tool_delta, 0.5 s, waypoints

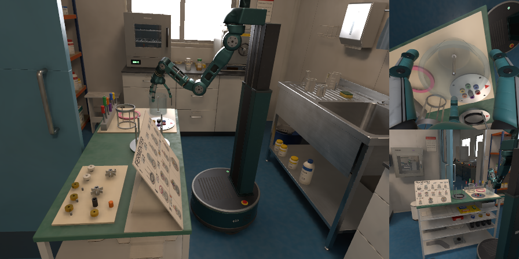R -222 525 1613, 0 100 0, 71 0 -70, 148, tips 0 -84 153, 73 42 153, -73 42 153. Base. Camera 655, 2 43 90, 100 -5 0

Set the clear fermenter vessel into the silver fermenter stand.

R500500500500500500464t500531502i462478501m538478501
